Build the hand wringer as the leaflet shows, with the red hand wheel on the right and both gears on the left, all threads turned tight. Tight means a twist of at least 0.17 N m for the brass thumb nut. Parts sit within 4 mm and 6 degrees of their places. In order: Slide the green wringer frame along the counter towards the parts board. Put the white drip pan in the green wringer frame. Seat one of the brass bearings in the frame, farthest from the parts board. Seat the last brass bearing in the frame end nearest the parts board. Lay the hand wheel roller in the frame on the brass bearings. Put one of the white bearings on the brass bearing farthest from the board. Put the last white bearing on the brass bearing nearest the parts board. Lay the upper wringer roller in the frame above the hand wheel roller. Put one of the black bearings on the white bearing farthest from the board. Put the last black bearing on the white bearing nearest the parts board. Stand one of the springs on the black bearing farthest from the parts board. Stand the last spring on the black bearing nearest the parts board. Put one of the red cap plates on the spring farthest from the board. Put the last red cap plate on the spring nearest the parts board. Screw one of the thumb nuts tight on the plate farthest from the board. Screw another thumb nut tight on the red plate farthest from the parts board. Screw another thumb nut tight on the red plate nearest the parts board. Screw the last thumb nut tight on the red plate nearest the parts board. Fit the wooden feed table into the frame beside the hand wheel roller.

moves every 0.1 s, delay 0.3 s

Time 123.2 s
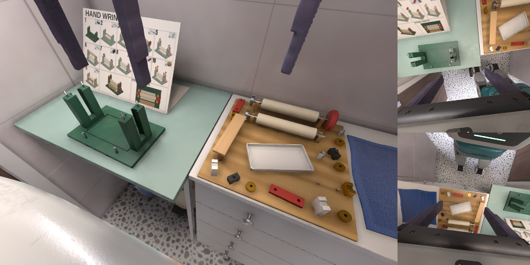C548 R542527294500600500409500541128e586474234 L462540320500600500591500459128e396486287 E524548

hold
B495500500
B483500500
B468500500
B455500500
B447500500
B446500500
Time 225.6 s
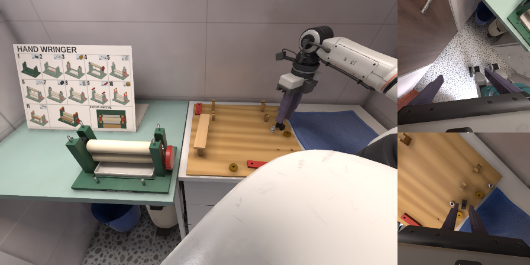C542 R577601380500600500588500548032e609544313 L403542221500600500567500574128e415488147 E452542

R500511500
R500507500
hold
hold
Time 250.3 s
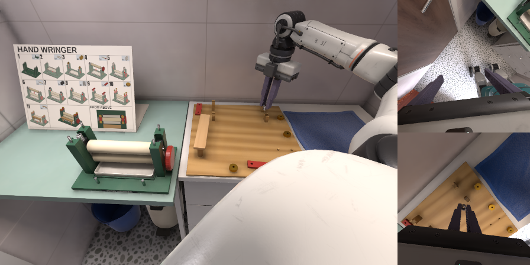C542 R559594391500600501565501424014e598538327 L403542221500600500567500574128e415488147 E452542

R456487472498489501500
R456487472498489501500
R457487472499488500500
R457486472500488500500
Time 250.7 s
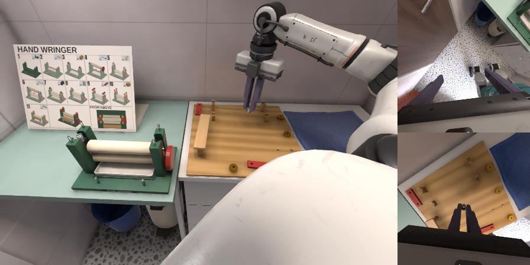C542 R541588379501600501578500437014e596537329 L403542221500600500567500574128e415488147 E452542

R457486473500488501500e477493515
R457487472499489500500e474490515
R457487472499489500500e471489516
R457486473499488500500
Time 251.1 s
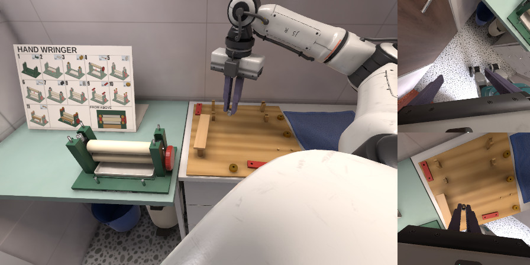C542 R522582366500600501587500452014e588536335 L403542221500600500567500574128e415488147 E452542

R457486473499488501500
R457487472500489501500
R457487472500489501500
R457486472499488500500e460485508
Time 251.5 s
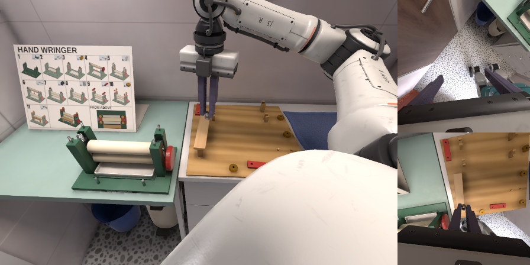C542 R503576354501600500595499468014e576532342 L403542221500600500567500574128e415488147 E452542

R458487474499489500500
R462489476500490501500
R470499480500492501500
R479509486500494501500
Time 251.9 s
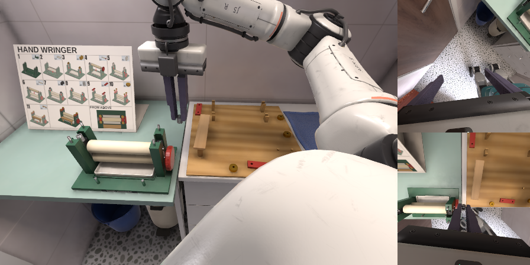C542 R485570342501600500599499485014e558526347 L403542221500600500567500574128e415488147 E452542

R489515493
R496516498
R499511500
hold
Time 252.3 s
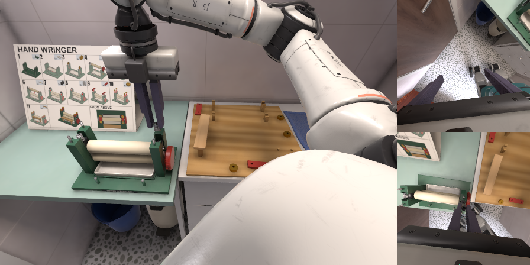C542 R473571334500600500600500495014e544523347 L403542221500600500567500574128e415488147 E452542

R500500500
hold
hold
hold
hold
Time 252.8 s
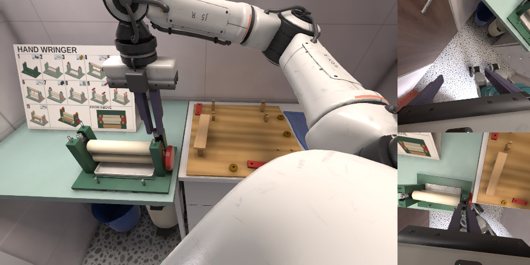C542 R473574334500600500600500495014e544525348 L403542221500600500567500574128e415488147 E452542

R500504500
R501508500
R501509500
R500509500
R500507500
R500505501
R500503500
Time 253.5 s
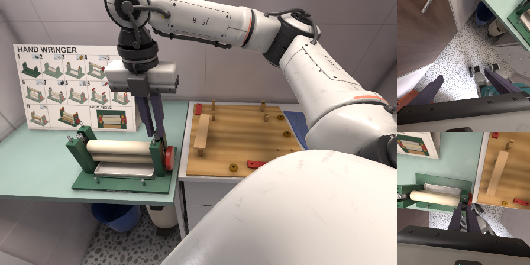C542 R473577334500600500600500495014e545526348 L403542221500600500567500574128e415488147 E452542

hold
hold
hold
R500500500500500500510
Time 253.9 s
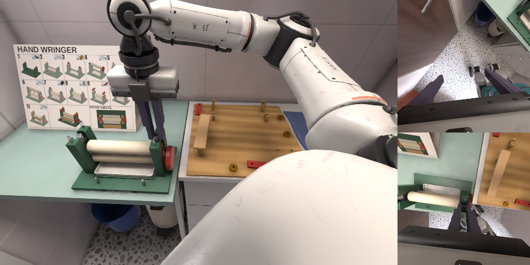C542 R473579334500600500600500495014e545527348 L403542221500600500567500574128e415488147 E452542

hold
hold
hold
hold
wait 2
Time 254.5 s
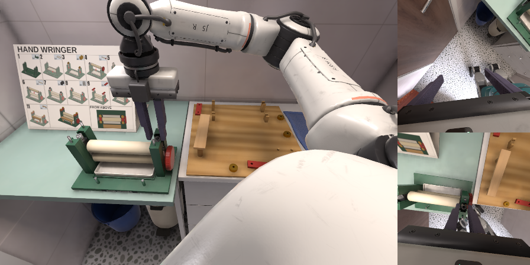C542 R473579334500600500600500495024e545527348 L403542221500600500567500574128e415488147 E452542

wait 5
R500491500
R501482500500499500514
R505481500500496500500
R512487501500493500500
R522499501500488500500
R530510501500483500500
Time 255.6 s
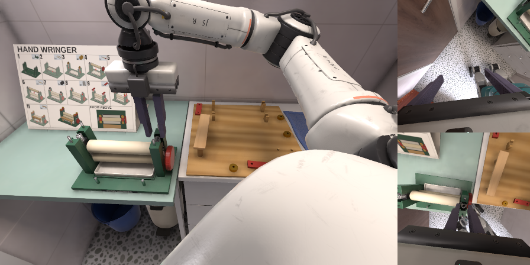C542 R473576334500600500600500496024e545526348 L403542221500600500567500574128e415488147 E452542

R537517501500479500500
R541519501500477499500
R542519500500476499500
R542520500499475499500
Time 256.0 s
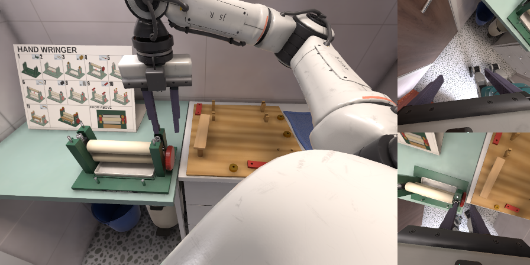C542 R482575334499600500599500513038e553527348 L403542221500600500567500574128e415488147 E452542

R543520501499475500500
R543519501500476500500
R542519500500476499500
R542519500500475499500
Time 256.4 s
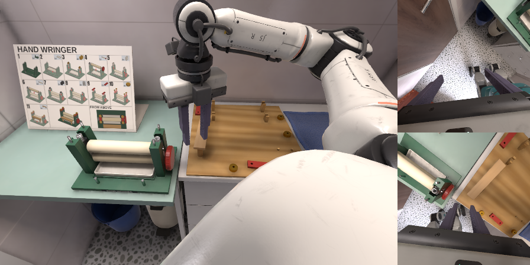C542 R500583335500600500588500548038e572533343 L403542221500600500567500574128e415488147 E452542

R543520501500475500500
R543520501500476500500
R542519501500476499500e535506461 Le500500500
R541518501500476499500
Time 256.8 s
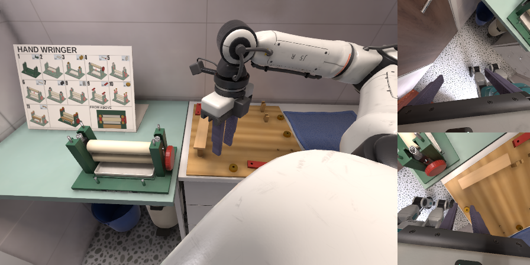C542 R518592335500600500565500576038e592537332 L403542221500600500567500574128e415488147 E452542

R538517501500478500500
R533516500500481500500
R522513500500487499500
R512510500500492499500
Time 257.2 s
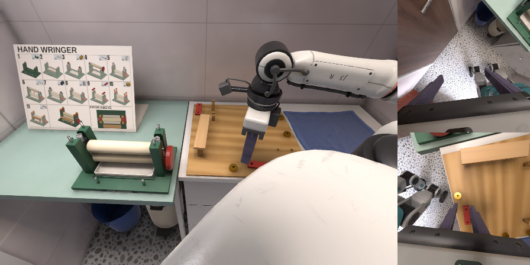C542 R537600336500600500533500594038e609539315 L403542221500600500567500574128e415488147 E452542

R505506500
hold
hold
hold
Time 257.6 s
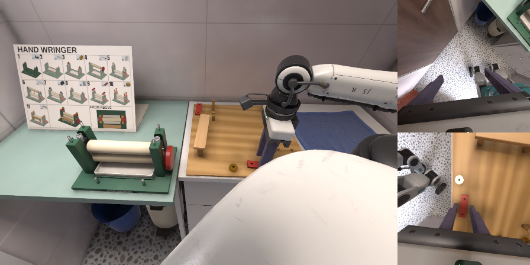C542 R547606336500600500513500599038e615538304 L403542221500600500567500574128e415488147 E452542

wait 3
R500506500
R500511500
R500511499500501500500
R500508500
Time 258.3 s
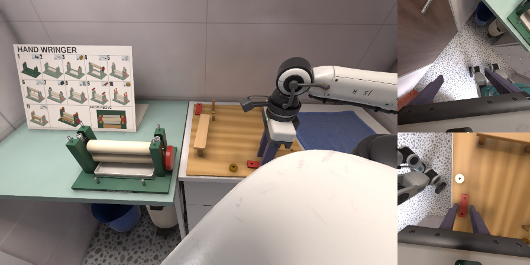C542 R547606336500600500513500599038e615538304 L403542221500600500567500574128e415488147 E452542

R500504500
R500501500
hold
R500500500500500500474
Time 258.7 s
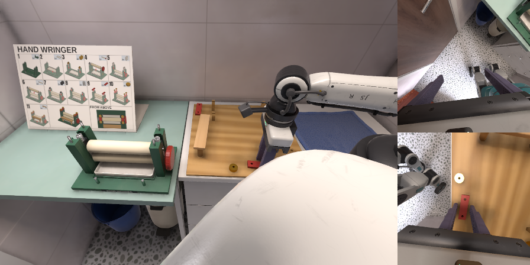C542 R547611336500600500513500599038e615538304 L403542221500600500567500574128e415488147 E452542

hold
hold
hold
hold
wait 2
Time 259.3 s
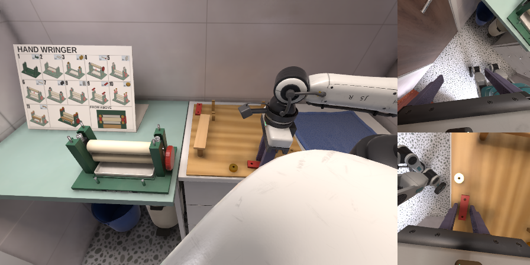C542 R547611336500600500513500599028e615538304 L403542221500600500567500574128e415488147 E452542

hold
R499490500e500504500
R496481500500501500500e499505503
R486477500500505500500
R475476500500509500500
R463474500500513500500
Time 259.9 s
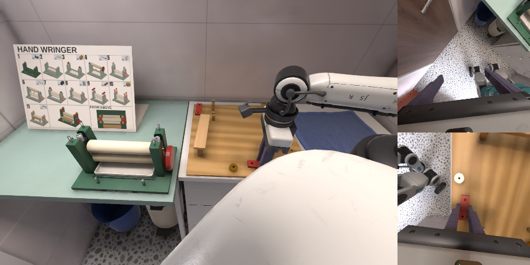C542 R547609336500600500513500599023e615538304 L403542221500600500567500574128e415488147 E452542

R456473501500516500500
R453472501500517500500
R452471500499517501500
R452471500500517501500
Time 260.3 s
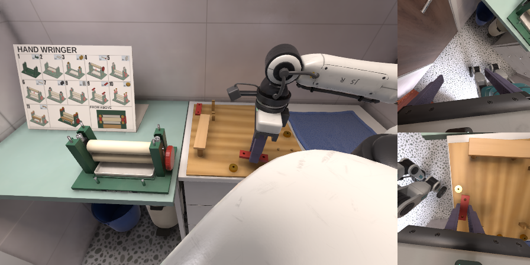C542 R537599336500600501526499597023e609539315 L403542221500600500567500574128e415488147 E452542

R452472500500518500500
R451474500500518500500e447487530
R451475501500517501500e448484523
R450477501500517501500
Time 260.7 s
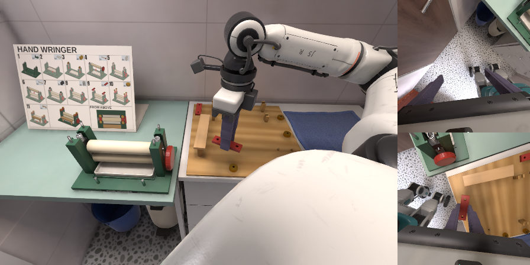C542 R516586336500600500549500587023e589536334 L403542221500600500567500574128e415488147 E452542

R449480500500518501500
R447483500501518500500
R446485500501518500500e447479503
R446488501500518501500e452477498
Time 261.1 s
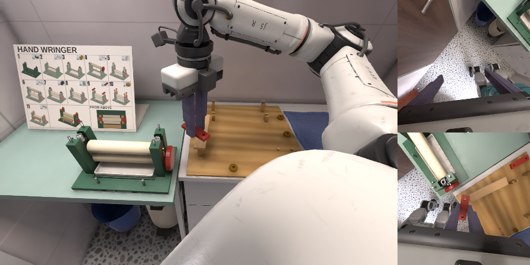C542 R495575336500600500570500571023e566530345 L403542221500600500567500574128e415488147 E452542

R445490501501518502500e453482495
R445495501501517501500e450488492
R444497501501517501500
R444499502501517501500
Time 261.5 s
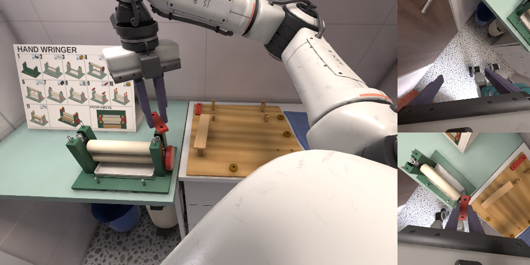C542 R471568336501600499587499549023e542521347 L403542221500600500567500574128e415488147 E452542

R444500502501517501500
R445501502501517501500
R448501501501516502500
R457503502501513502500
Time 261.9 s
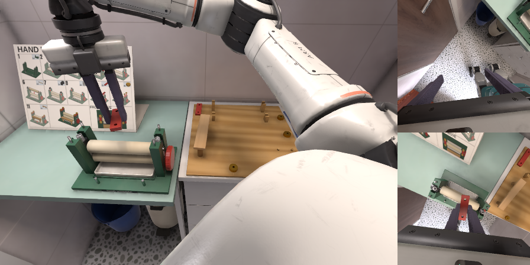C542 R447567335501600500597499525023e519517342 L403542221500600500567500574128e415488147 E452542

R467506502501510501500
R481511502501506501500
R492515502
R499511503
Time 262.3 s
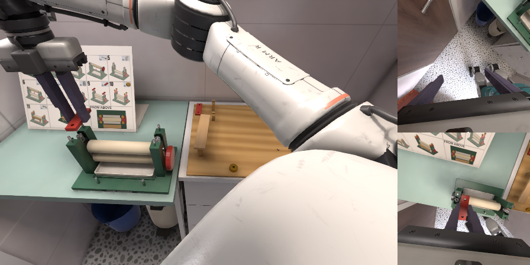C542 R426567335501600500600499501023e498516330 L404542221500600500567500574128e415488147 E452542

hold
R500500500499500500500
hold
R500500500500500500500
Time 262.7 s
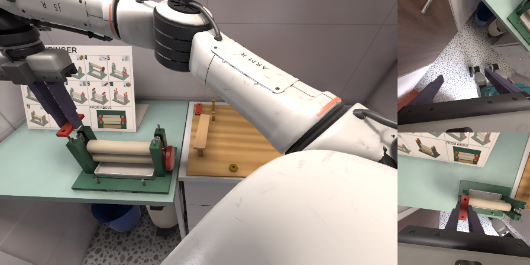C542 R420572336500600501600500496023e493519326 L403542221500600500567500574128e415488147 E452542

hold
hold
hold
R500501500
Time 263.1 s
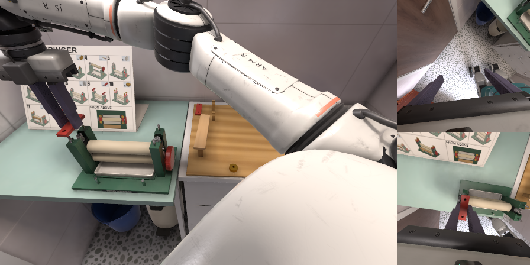C542 R420572336500600500600500496023e493519327 L403542221500600500567500574128e415488147 E452542

R500502501500501500500
R501504501
R501505501
R500506500
R500506500
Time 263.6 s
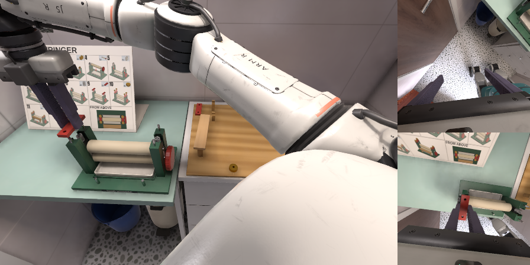C542 R420572336500600500600500495023e494519327 L403542221500600500567500574128e415488147 E452542

R500506500
R500506500
R500506500
R500505500
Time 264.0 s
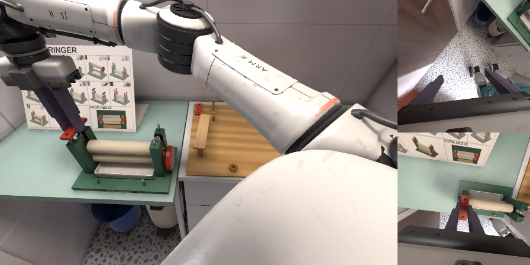C542 R420575336500600500600500495023e494520328 L403542221500600500567500574128e415488147 E452542

R500505500
R500505500
R500505500
R500503500
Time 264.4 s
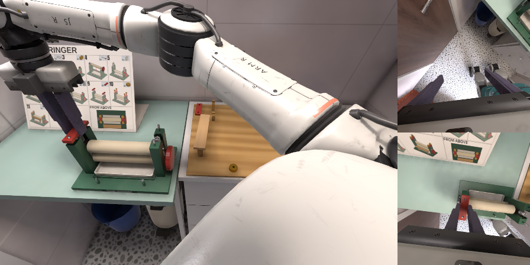C542 R420578336500600500600500495023e494522328 L403542221500600500567500574128e415488147 E452542

hold
R500500500
hold
R500500500500500500511
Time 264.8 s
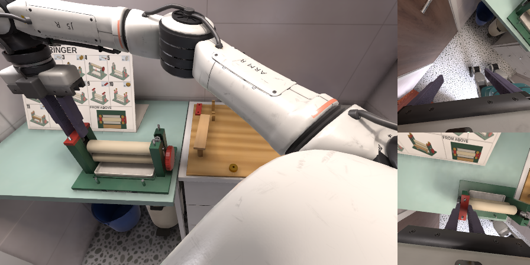C542 R420579336500600500600500495023e495522329 L403542221500600500567500574128e415488147 E452542

hold
hold
R500500500
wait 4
R500491500
R501481501500499500504
R504479504500495500500
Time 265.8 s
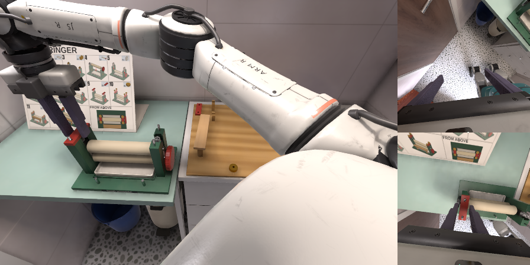C542 R420579336500600500600500495034e495523329 L403542221500600500567500574128e415488147 E452542

R509484508500490500500
R517491516500483500500
R524497522500476499500
R530500529500469499500
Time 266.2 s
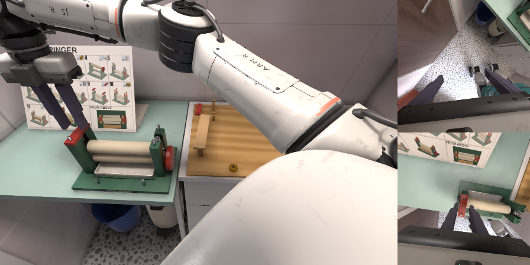C542 R422573337500600500600500500034e495520328 L403542221500600500567500574128e415488148 E452542

R534500532500464500500
R537500534500462500500
R538501535500461500500
R537503534499461500500
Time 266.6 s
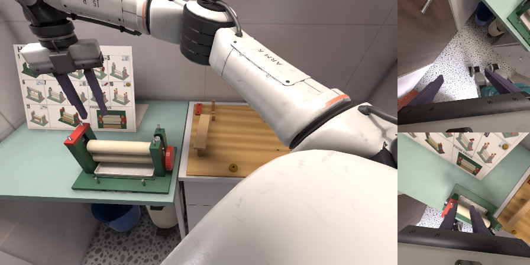C542 R433571348500600500592500539038e503519334 L403542221500600500567500574128e415488147 E452542

R536505533500461499500
R535508533500461499500
R535511533500461500500
R534514532500461500500
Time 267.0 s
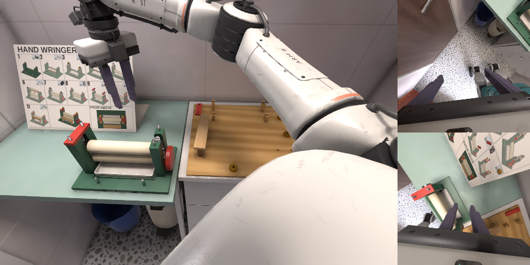C542 R449572363499600500555501583038e518521342 L403542221500600500567500574128e415488147 E452542

R534516532500461500500
R533519531500461500500
R532522530501461500500
R532524530501461500500
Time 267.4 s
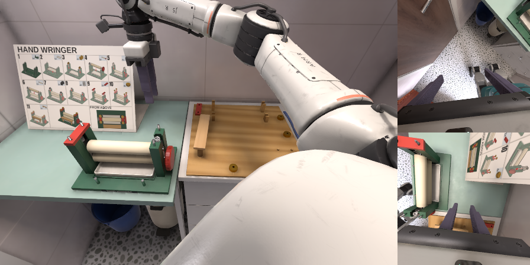C542 R463577377500600500500500600038e529525346 L403542221500600500567500574128e414488147 E452542

R532526530500461499500
R532527530500461499500
R531527529501461500500
R530526528501462500500
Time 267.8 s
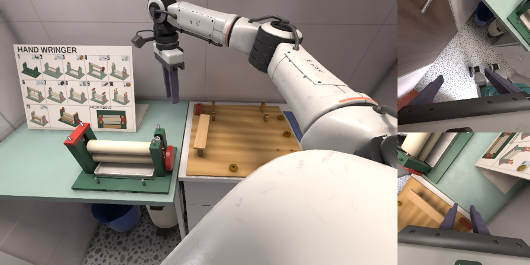C542 R478587391500600500445500583038e538529348 L403542221500600500567500574128e415488147 E452542

R529525527500464500500
R524521523500469500500
R518516518501475500500
R512513512501484500500
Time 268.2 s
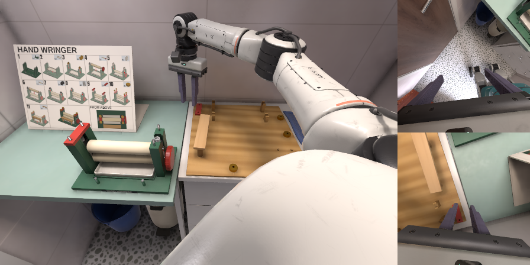C542 R491598403500600500408500540038e542534349 L403542221500600500567500574128e414488147 E452542

R507510507501492500500
R502506503
R501502501500499499500
R500500500
